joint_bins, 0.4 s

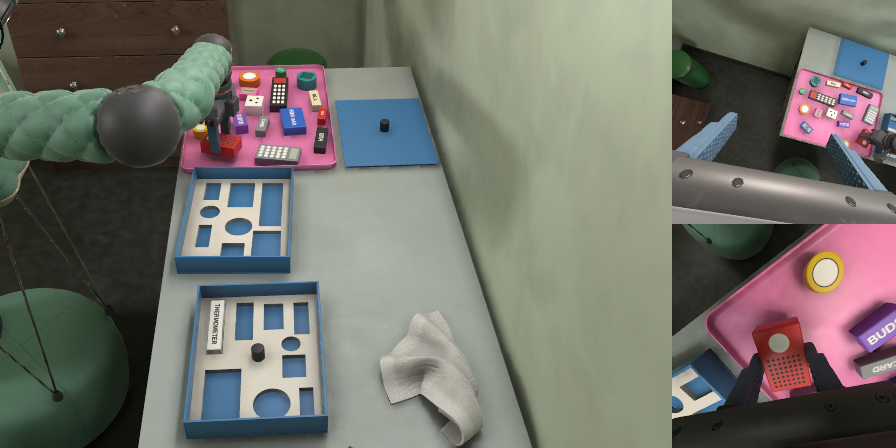R joints 111 36 -111 123 -81 74 -73, 610 -56 45, 0 0 -100, 40 91 0, 49. L joints 137 68 -91 117 105 -103 50, 584 386 478, 43 0 -90, 0 -100 0, 110. Torso joints 545. Base. Camera 659 -1447 966, 12 75 -65, 99 -14 2

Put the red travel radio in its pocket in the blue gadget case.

138 135 130 128 139 134 154 91 128 128 128 128 128 128 128 255 128 128 128 128
